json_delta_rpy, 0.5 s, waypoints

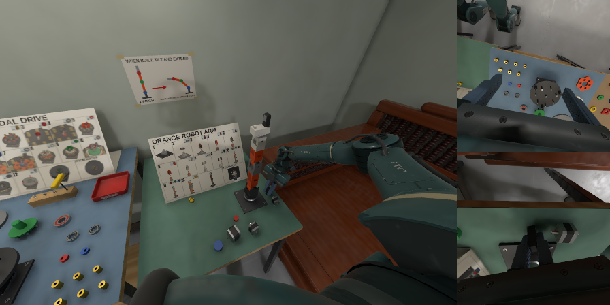R 467 -378 25, -9 33 -94, -96 -26 0, 13. L 274 393 379, 0 0 -100, 0 100 0, 110. Base. Head -22 38. Camera 109 -32 621, 73 -29 -62, -37 -93 0

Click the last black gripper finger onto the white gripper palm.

{"right": {"position": {"x": -9.2, "y": 0.2, "z": 63.9}, "rotation": {"roll": -1.1, "pitch": -2.7, "yaw": 9.8}, "grip": 0.00}, "left": {"position": {"x": 0.0, "y": 0.2, "z": -0.1}}, "base": {"forward": -0.2, "left": -0.1, "turn_left": 0.0}, "head": {"pan": 0.1, "tilt": 0.0}}
